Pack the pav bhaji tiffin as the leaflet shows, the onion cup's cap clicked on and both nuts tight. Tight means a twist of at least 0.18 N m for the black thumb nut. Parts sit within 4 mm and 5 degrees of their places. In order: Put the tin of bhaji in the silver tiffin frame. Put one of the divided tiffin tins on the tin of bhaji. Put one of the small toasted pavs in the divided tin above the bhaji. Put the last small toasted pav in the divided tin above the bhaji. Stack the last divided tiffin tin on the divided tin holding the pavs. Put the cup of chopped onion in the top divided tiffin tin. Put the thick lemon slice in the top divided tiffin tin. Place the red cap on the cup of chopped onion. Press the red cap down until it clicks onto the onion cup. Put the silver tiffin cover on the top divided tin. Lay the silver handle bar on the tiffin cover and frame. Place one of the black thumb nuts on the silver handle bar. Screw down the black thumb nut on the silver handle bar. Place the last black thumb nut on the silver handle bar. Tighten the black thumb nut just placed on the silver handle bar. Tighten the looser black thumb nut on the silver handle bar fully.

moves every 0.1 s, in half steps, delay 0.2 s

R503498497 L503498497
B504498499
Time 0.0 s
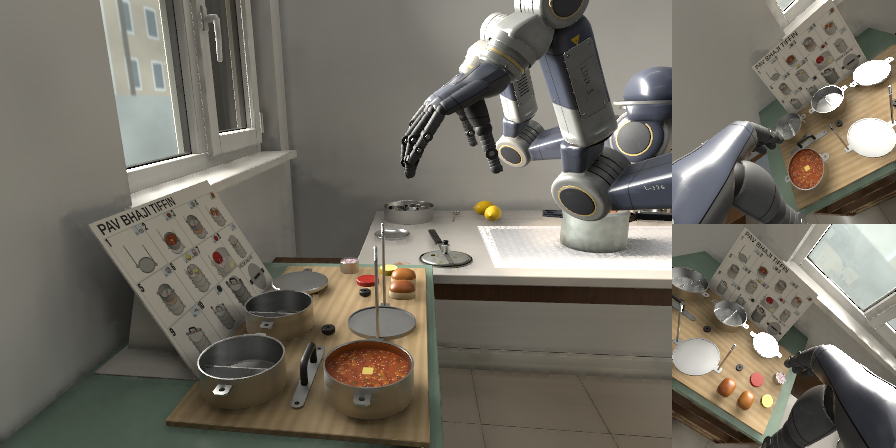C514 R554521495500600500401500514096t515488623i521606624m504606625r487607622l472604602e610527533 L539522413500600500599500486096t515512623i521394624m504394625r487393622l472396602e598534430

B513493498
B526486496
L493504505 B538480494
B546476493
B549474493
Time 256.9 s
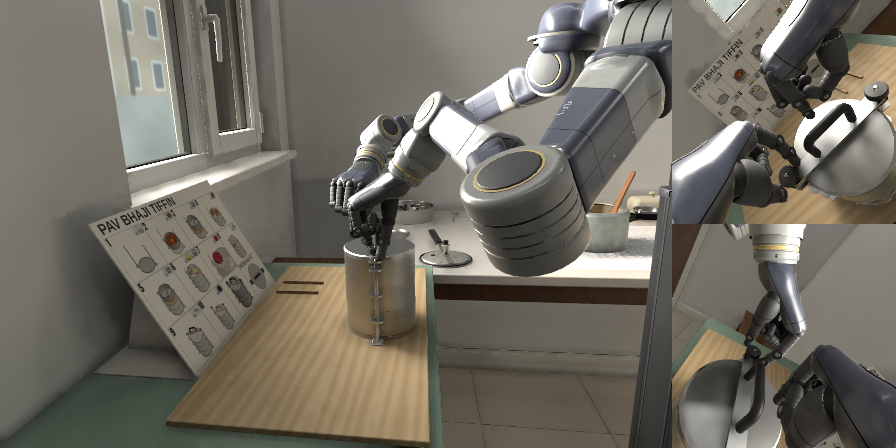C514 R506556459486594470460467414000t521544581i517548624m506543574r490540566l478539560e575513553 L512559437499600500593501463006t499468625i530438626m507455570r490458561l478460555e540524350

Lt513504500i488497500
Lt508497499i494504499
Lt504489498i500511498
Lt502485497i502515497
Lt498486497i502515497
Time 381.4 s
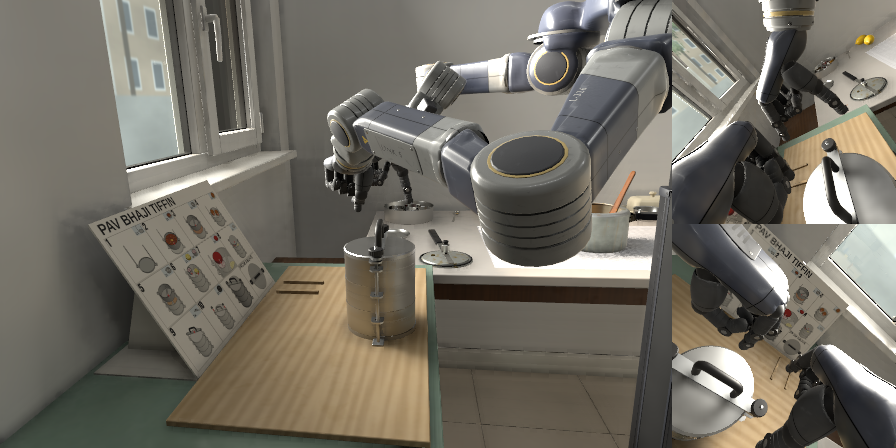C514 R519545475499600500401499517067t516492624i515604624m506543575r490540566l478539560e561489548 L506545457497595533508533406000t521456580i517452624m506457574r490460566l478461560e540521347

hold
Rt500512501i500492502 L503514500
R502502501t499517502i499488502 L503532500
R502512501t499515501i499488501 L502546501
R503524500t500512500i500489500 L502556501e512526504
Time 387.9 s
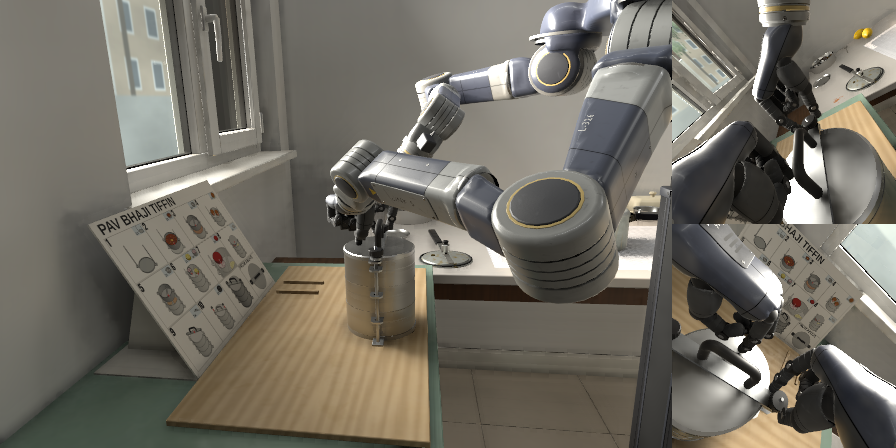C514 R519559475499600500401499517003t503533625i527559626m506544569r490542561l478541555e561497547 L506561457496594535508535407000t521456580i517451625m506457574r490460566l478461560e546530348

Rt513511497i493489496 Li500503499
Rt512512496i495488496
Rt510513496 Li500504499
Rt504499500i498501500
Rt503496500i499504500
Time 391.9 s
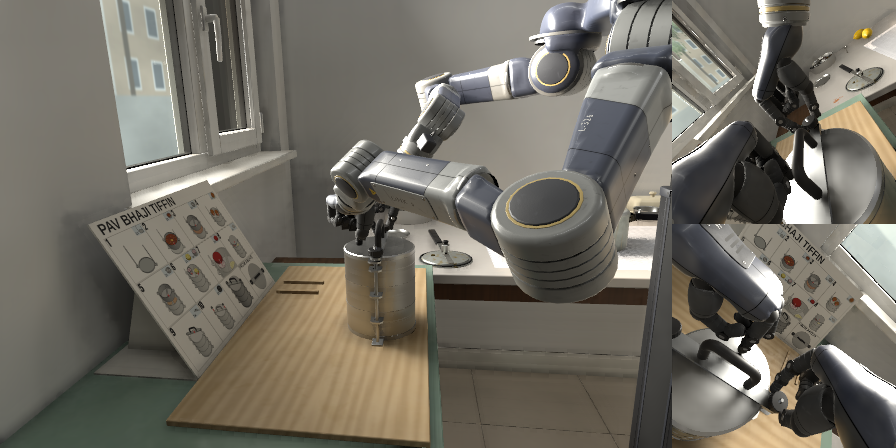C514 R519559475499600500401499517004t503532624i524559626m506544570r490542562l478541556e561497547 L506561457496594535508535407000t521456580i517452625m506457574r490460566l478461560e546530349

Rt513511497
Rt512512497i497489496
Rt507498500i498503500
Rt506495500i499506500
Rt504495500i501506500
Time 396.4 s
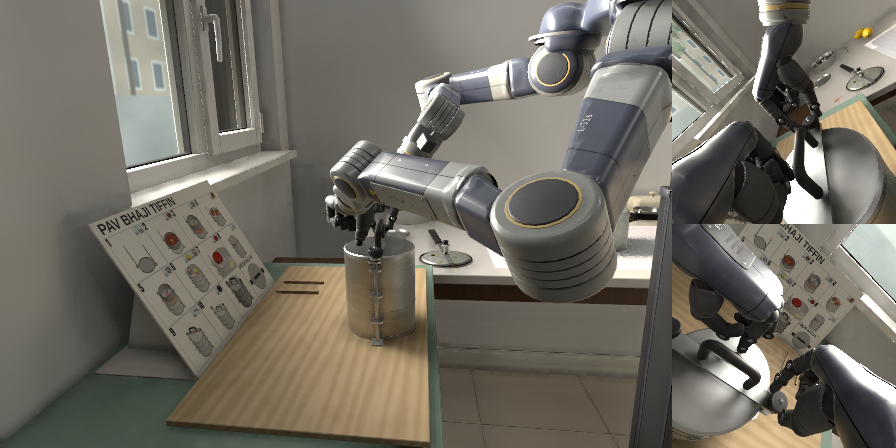C514 R519559475499600500401499517003t502533624i527558625m506544570r490542562l478541556e561497547 L506561457496594535509535407000t521456580i518453624m506457574r490460566l478461560e546530349

Rt504493500i496507500
Rt510493500i491507500
Rt513495500i489505500
Rt499501500i501499500
Rt502501500i498501500m500500503r500499501l500499501
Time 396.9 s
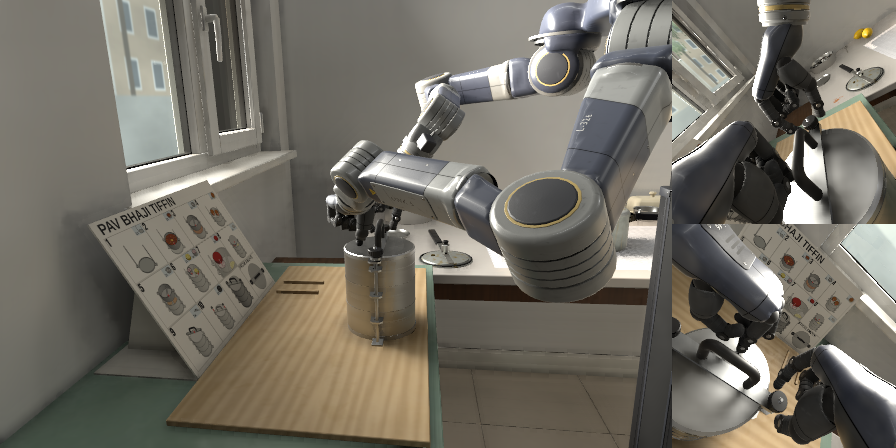C514 R519559475499600500401499517016t510525624i521567625m506544570r490542562l478541556e561497547 L506561457496594535508535407000t521456580i517454624m506457574r490460566l478461560e546530349

Rt504500500i496502500m500500505r499500502l500498503 Li501506498
Rr499500502
Rt504507500i496498500r500499503l501499503
Rt501506500i498496500 Li501505498
Rt501501500i499495500
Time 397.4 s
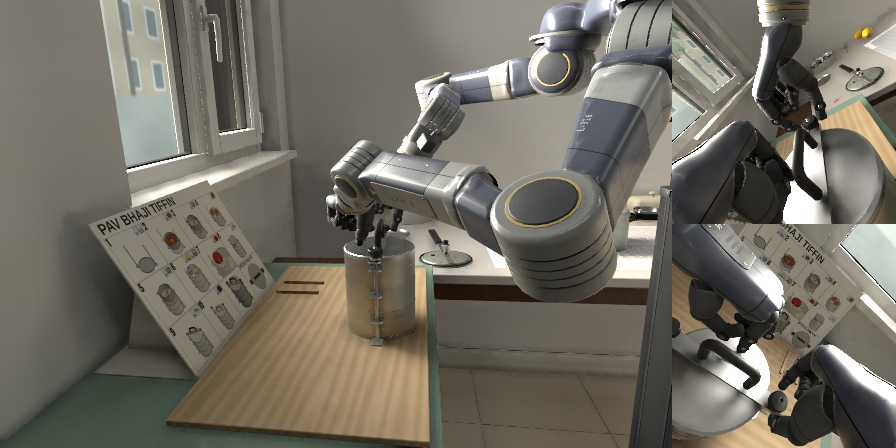C514 R519559475499600500401499517016t514525625i516569625m506544574r490542564l478539558e561497547 L506561457496594535508535407000t521456580i517453624m506457574r490460566l478461560e546530349

Ri500495500 Li501506498
Ri500494500 Li501506498
Rt501503499i500498499
Rt501509498i501495498m500500499l500501499 Li500504498
Rt501513497i501492497m500500497r500500497l500500498
Rt502514497i502490497l501500497 Li501505498
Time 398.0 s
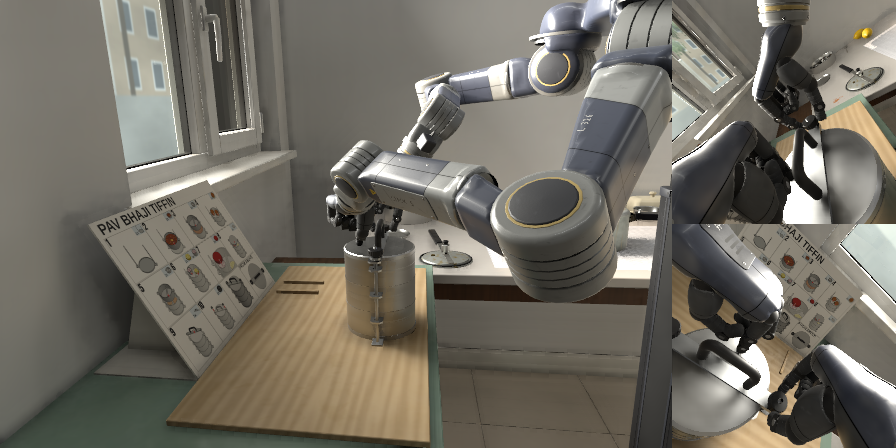C514 R519559475499600500401499517013t514525625i515563626m507544574r490541566l479539560e561497547 L506561457496594535508535407000t521456580i517453624m506457574r490460566l478461560e546530349

Rm500500497r500500497l501500497 Li501505498
Rm500500497r500500497
Rt502513497i501489497m500500497r500500497l500500497
Rm500500497r500500497
Rm500500497r500500497l500500498
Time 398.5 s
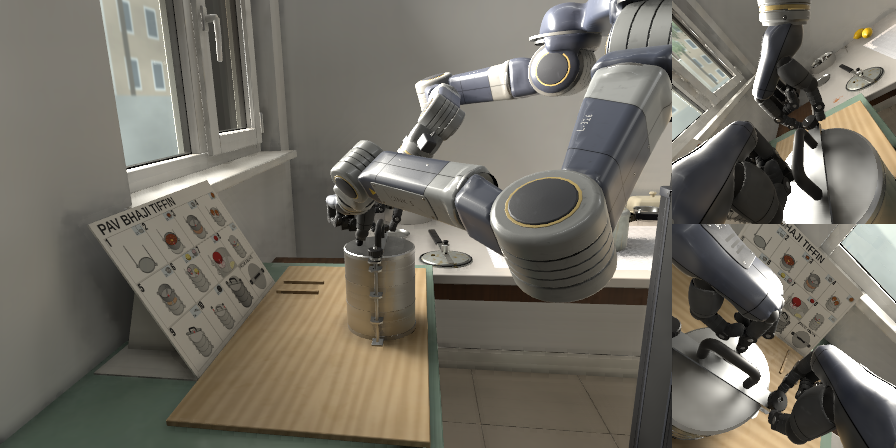C514 R519559475499600500401499517011t514527624i516563625m507544569r490540561l479539555e561497547 L506561457496594535508535407000t521456580i517454624m506457574r490460566l478461560e546530349

Rm500500497r500501497l500501498
hold
Rm500500497
Rm500500497r499501499l500501499
hold
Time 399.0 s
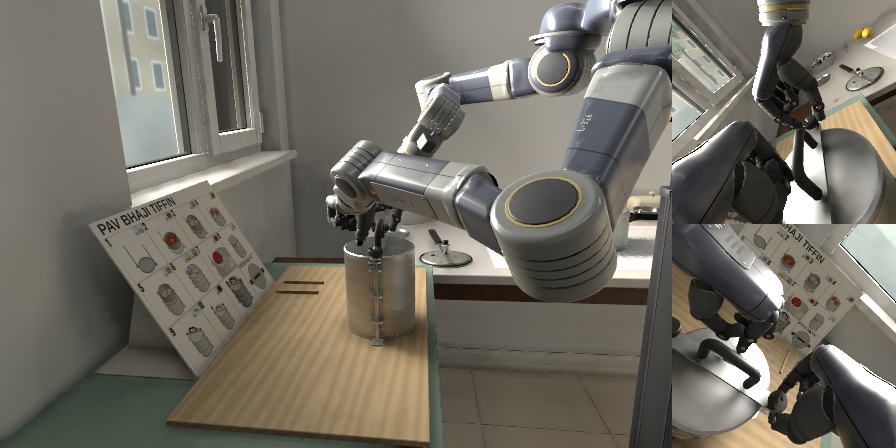C514 R519559475499600500401499517011t514527625i515562625m507544565r491541557l479540552e561497547 L506561457496594535508535407000t521456580i517454624m506457574r490460566l478461560e546530349

Li500504498
Rm500501499r500501499l500501499
hold
Li500503498
hold
Li500503498
Li500502499
Rt501506498i501494498m500500501r500500501l500500501 Li500501499
Rt500496500i500504500m500500502r500499502 Li500501499
Rt498496500i502505500m500500503r500499503l500499502 Li500500499
Rt493498500i507503500l501499502 Li500500499
Rt488503500i512498500m500500502r500500502 Li500499500
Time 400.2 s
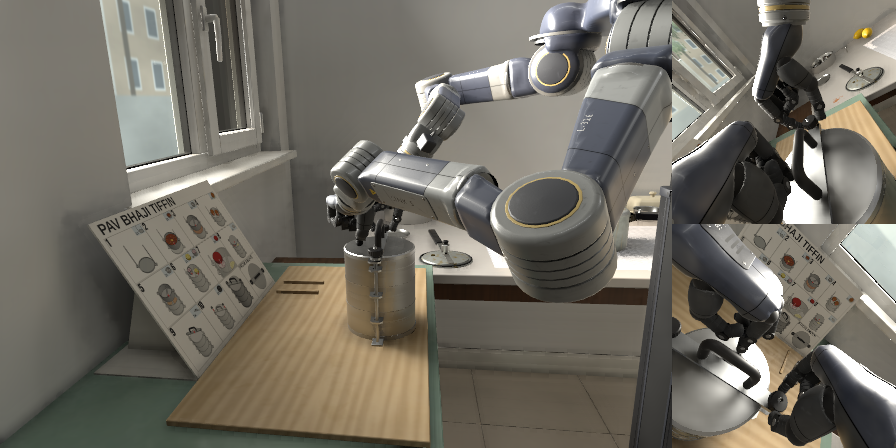C514 R519559475499600500401499517015t514525624i515564625m507545564r490542557l478542552e561497547 L506561457496594535508535407000t521456580i517453624m506457574r490460566l478461560e546530349

Rt486507500i513493500m500499502l501500502 Li499499500
Rt491508500i509492500r500500501 Li499498500
Rt499509500i501491499m500500502r500500501 Li499497500
Rt507511500i495489498r500500501
Rt510512499i492488496 L501524498i499496501
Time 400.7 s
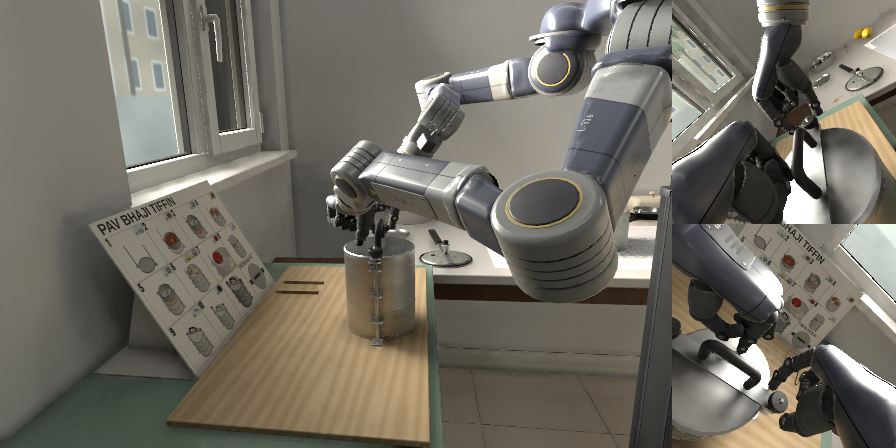C514 R519559475499600500401499517004t499532625i531558625m507544567r490542560l479541555e561497547 L506561457496594535508535407000t521456580i517452624m506457574r490460566l478461560e546530349

Rt511507500i494491497r500500501l500500501
Li499495501
Rt511506499i495491496
Rt512507498i494492496m500500501 Li499495501
Rt513507498i493492496
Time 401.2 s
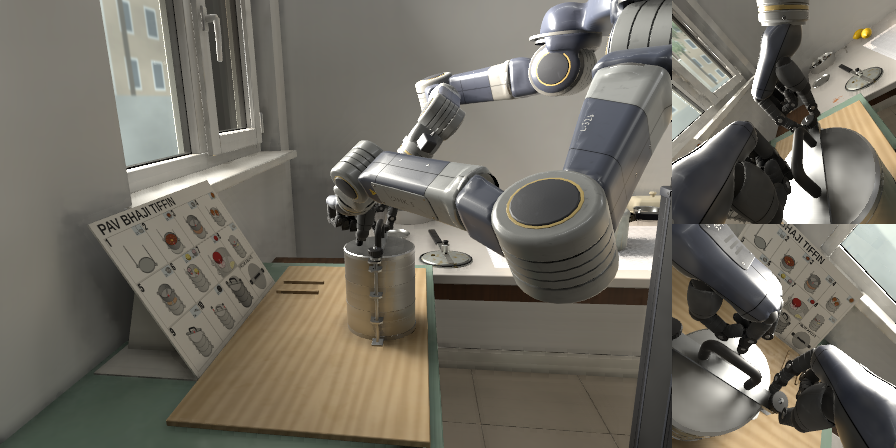C514 R519559475499600500401499517002t502533625i527557626m507545568r490542561l478541556e561497547 L506561457497594535508535407000t521456580i517451625m506457574r490460566l478461560e546530349

Rt514508498i494491496 Li499494501
Rt514509498i494490496
Rt514511497
Ri497489496 Li498494501
Rt507498500i497502500 Li498493501
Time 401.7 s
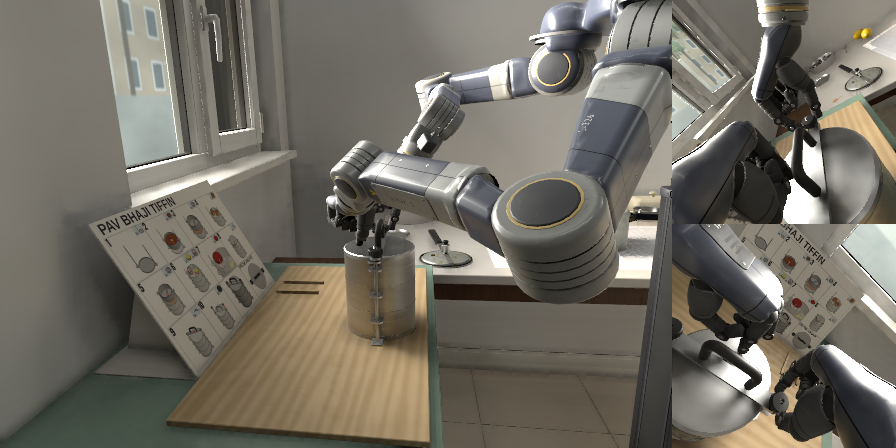C514 R519559475499600500401499517009t507529624i518561626m507545569r490542562l478541556e561497547 L506561457497594535508535407000t521456580i517451625m506457574r490460566l478461560e546530348

Rt505495500i498505500
Rt504495500i499505500r500500501
Rt497497500i504502500 Li498493501
Rt490502500i510499500 Li498493501
Rt486506500i514494500 Li498492501
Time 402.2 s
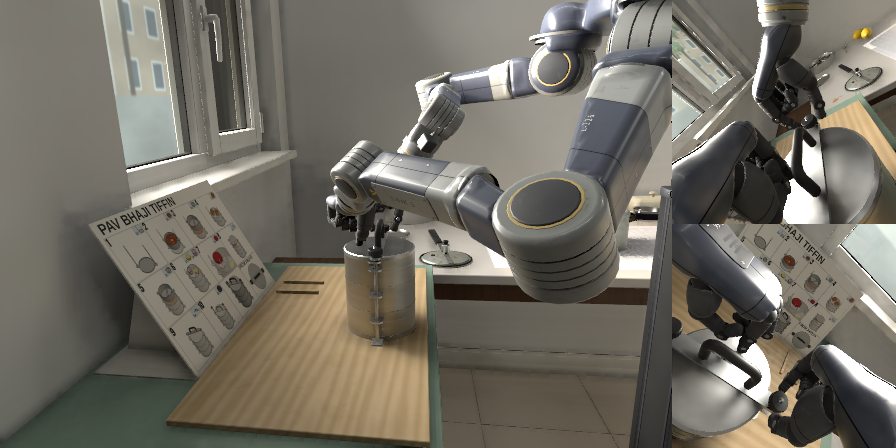C514 R519559475499600500401499517018t512523625i516566626m507545569r490542562l478541556e561497547 L506561456497594534508535407000t521456580i517451625m506457574r490460566l478461560e546530348

Rt488508500i512493500
Rt496509500i505492499
Rt505511500i497490498
Rt510513499i492487496 Li498492501
Rt511507500i493490497 Li498492501
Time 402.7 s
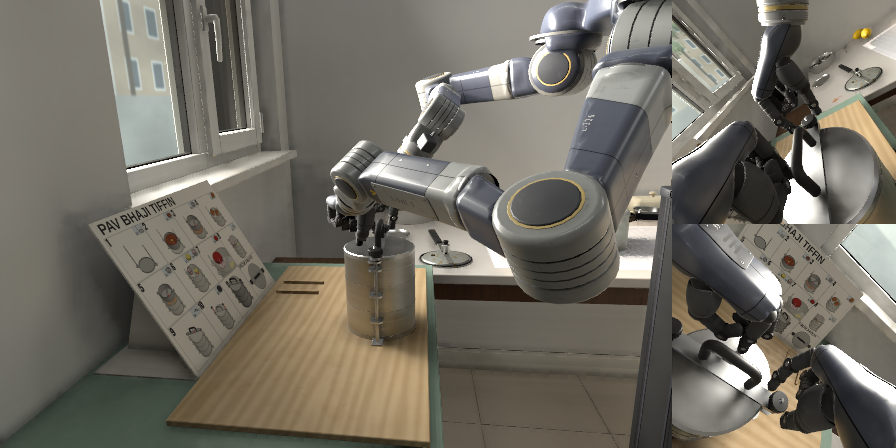C514 R519559475499600500401499517005t498532625i531558625m507545569r490542562l478541556e561497547 L506561456497594534508535407000t521456580i517450625m506457574r490460566l478461560e546530348

Ri495491497 Li498491501
Rt511507499i495491496
Rt511507499i495492496
Rt512507498i494492496
Ri494492496
Rt513508498
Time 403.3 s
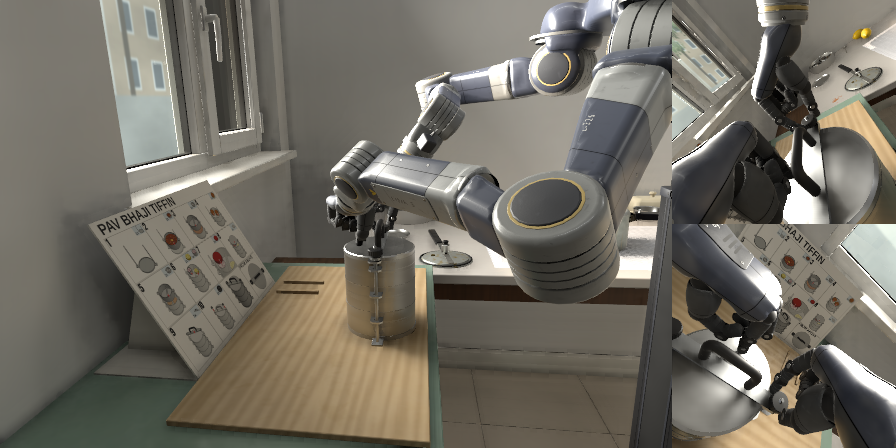C514 R519559475499600500401499517003t502533624i526558625m507545569r490542562l478541556e561497547 L506561456497594534508535407000t521456580i517450625m506457574r490460566l478461560e546530348

Rt513509498i495491496 Li498491501
Rt514509498
Rt510510498
Rt508505499i499495498
Rt505497501i500502500
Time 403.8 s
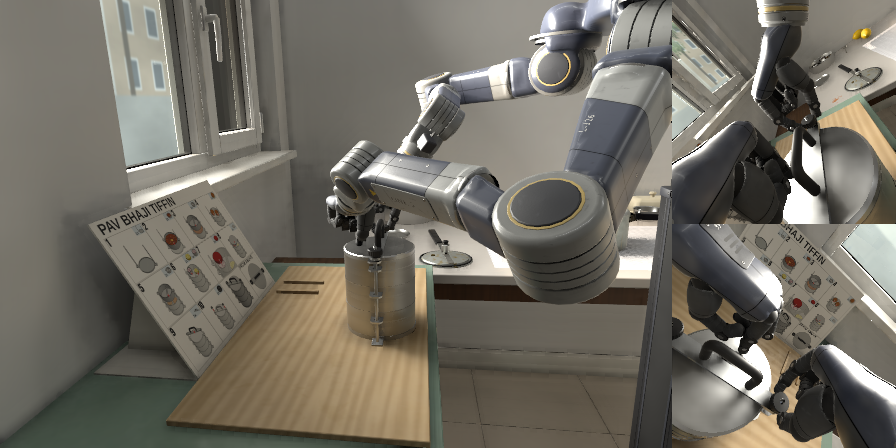C514 R519559475499600500401499517008t505530624i520561625m507545569r490542562l478541556e561497547 L506562456497594535508535407000t521456580i517450625m506457574r490460566l478461560e546530348

Rt504494501i500506500
Rt504494501
Rt504496500i498503500
Rt504498500i496501500 Li498491502
Rt504499500
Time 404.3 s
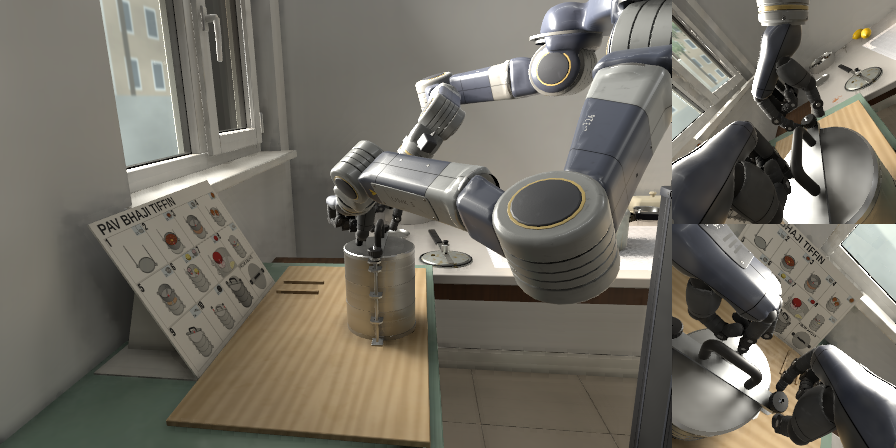C514 R519559475499600500401499517016t509525625i520566625m507545569r490542562l478541556e561497547 L506562456497594534508535407000t521456580i517450625m506457574r490460566l478461560e546530348

Rt500501500i501500500
Rt502501500i499502500m499499504r500500502l500499501 Li498490502
Rt502502500r500498503l500498503
Rm500499504r500499503
Ri499501500m500500502l501499502
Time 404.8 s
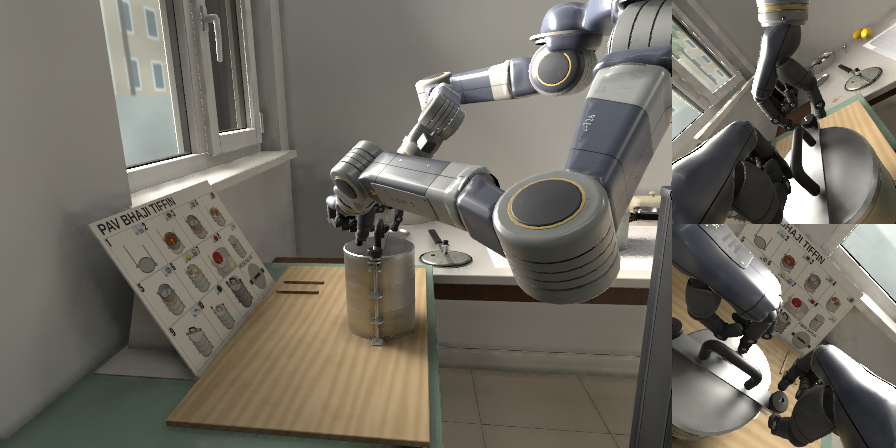C514 R519559475499600500401499517017t514524625i516568625m506544572r490541564l478540557e561497547 L506562456497594534508535407000t521456580i517449625m506457574r490460566l478461560e546530348

R503502503m500500501l501500501 Li498492501
hold
R503500503
Li498493501
hold
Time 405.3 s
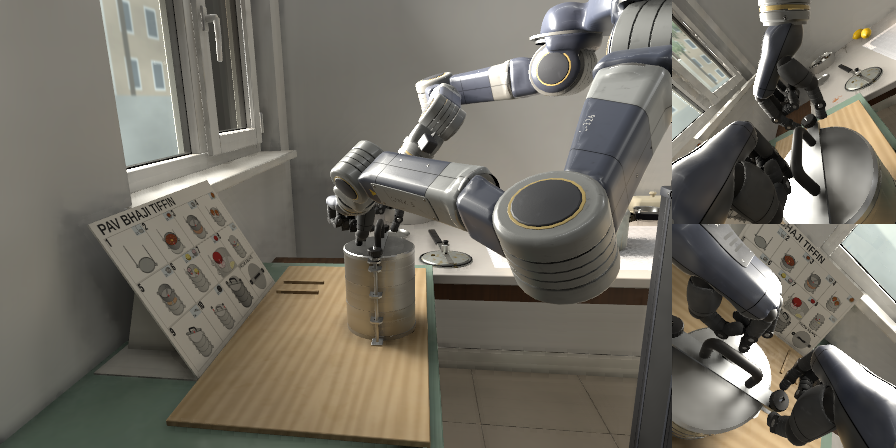C514 R519559475499600500401499517017t514525625i515569625m506544574r490541566l479539559e561497547 L506562456497594535508535407000t521456580i517449625m506457574r490460566l478461560e546530348

Rt501503500i500499500
Rt501506500i500496500
hold
Rt500505500i500495500
Rt500500499i500495500
Rt500504499i500497499
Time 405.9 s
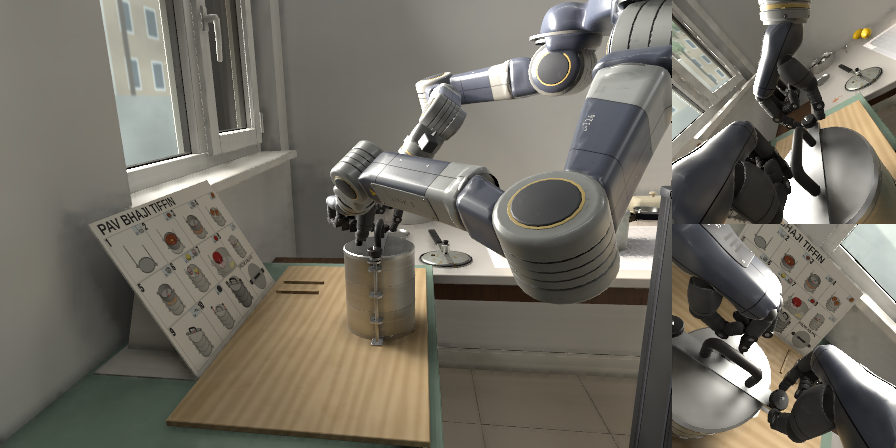C514 R519559475499600500401499517012t515528625i515567625m506544574r490541566l479539559e561497547 L506562456497594535508535407000t521456580i517449625m506457574r490460566l478461560e546530348

Rt501509498i501494498m500500498r500500498l500500499
Rt501514497i501490497m500500497r500500497l500500497 Li499493501
Rm500500497
Ri501489497m500500497r500500497l501501497
Rm500500497r500500497
Rm500500497l501501498
Rm500500497r500500497l500500498
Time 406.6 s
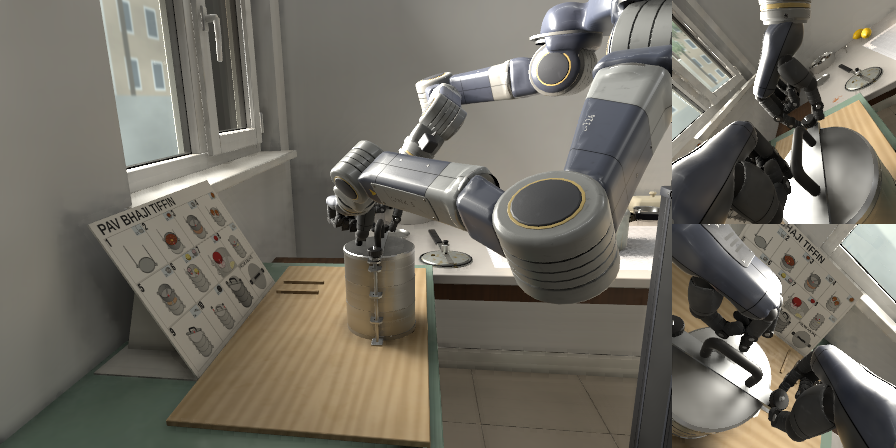C514 R519559475499600500401499517010t515530625i515565625m506544570r490540562l479540556e561497547 L506562456497594535508535407000t521456580i517449625m506457574r490460566l478461560e546530348

hold
Rm500500497r500501497l500500498
hold
Rm500500497l500501498 Li499494501
Rm500501498r499501498
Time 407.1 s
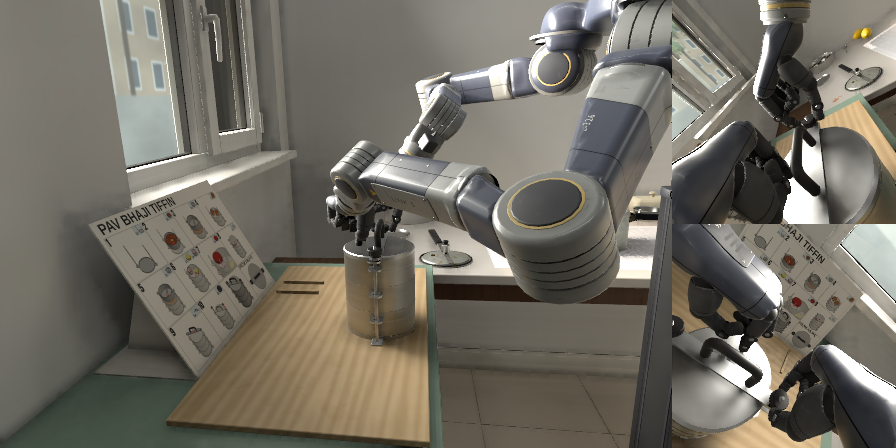C514 R519559475499600500401499517010t515530625i515565625m507544565r491541558l479540552e561497547 L506562456497594535508535407000t521456580i517449625m506457574r490460566l478461560e546530348

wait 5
Rt501509498i502491498m500500501r500500501l500500501
Rt500498500i500502500m500500502r500499502
Rt499495500i500505500m500500503l500499502
Rt495497500i505504500r500500502l501499502
Rt489501500i511500500m500500502r500500502
Rt486505500i514495500m500500502r500500502l501500502
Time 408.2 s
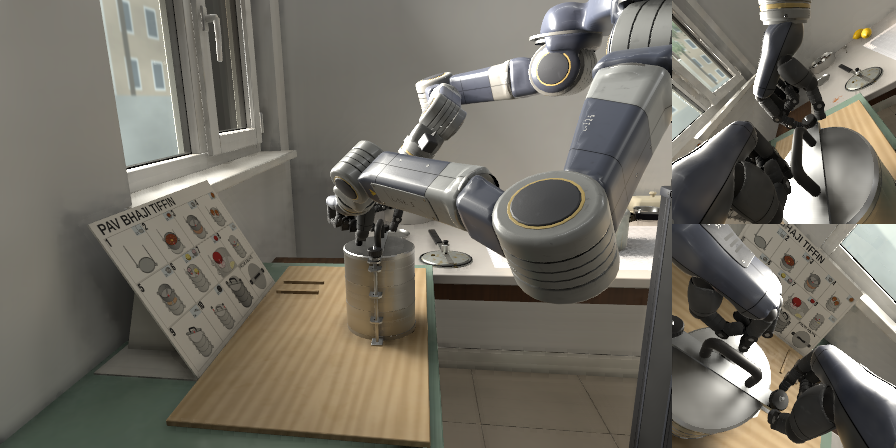C514 R519559475499600500401499517016t514526625i516569625m507545566r490541558l478540553e561497547 L506562456497594535508535407000t521456580i517449625m506457574r490460566l478461560e546530348

Rt488507500i511493500
Rt496509500i504492499m500500502r500500501
Rt505511499i497489498r500500501l500500501
Rt510513499i493487497
Rt511508500i494491498
